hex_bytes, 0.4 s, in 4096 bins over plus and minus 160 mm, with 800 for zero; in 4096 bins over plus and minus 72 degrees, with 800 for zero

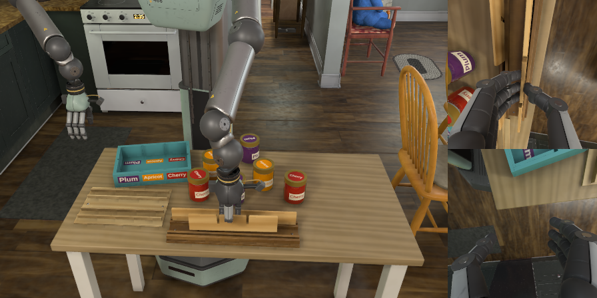R -524 766 1317, 0 100 -1, -11 -1 -99, 91, tips 0 -55 145, 23 54 146, 0 53 147, -23 54 147. L 4 804 878, 1 99 11, -7 11 -99, 0, tips 0 9 144, 23 -9 146, 0 -8 147, -23 -8 146. Base. Camera 1703, -1 55 84, 100 2 0

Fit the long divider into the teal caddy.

80080080080080080046080080080080080080080080080080080080071768E5798018007EDFFF800800800800800800800800800800800800800800800
